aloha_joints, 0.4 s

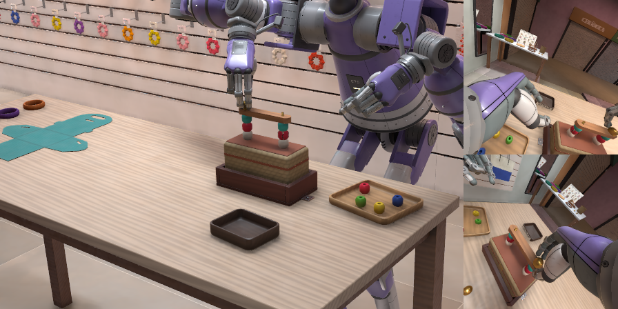R joints 140 31 -90 105 78 -70 51, 538 6 205, 0 0 -100, 88 48 -1, 29, tips 14 25 124, 24 69 125, 6 69 125, -10 40 66. L joints 54 43 19 125 67 -84 65, 513 259 226, 30 -76 -57, -93 -37 0, 22, tips 15 -21 125, 15 -73 125, 6 -44 74, -10 -40 66. Torso joints 326. Base. Camera 1856 1077 736, -71 -60 -36, -63 77 -5
[0.934, 0.757, 0.334, 2.183, 1.176, -1.462, 1.130, 0.23, 0.015, -0.021, 0.125, 0.015, -0.073, 0.125, 0.006, -0.044, 0.074, -0.010, -0.040, 0.066, 2.440, 0.536, -1.573, 1.841, 1.367, -1.215, 0.887, 0.30, 0.014, 0.025, 0.124, 0.024, 0.069, 0.125, 0.006, 0.069, 0.125, -0.010, 0.040, 0.066, 0.326, 0.000, 0.000, 0.000]

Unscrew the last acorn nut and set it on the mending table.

[0.929, 0.755, 0.335, 2.183, 1.175, -1.460, 1.126, 0.23, 0.015, -0.021, 0.125, 0.015, -0.073, 0.125, 0.006, -0.043, 0.073, -0.010, -0.040, 0.066, 2.542, 0.265, -1.681, 1.722, 1.326, -1.680, 1.819, 0.19, 0.015, 0.032, 0.124, 0.024, 0.063, 0.125, 0.006, 0.062, 0.125, -0.010, 0.040, 0.065, 0.327, 0.000, 0.000, 0.000]
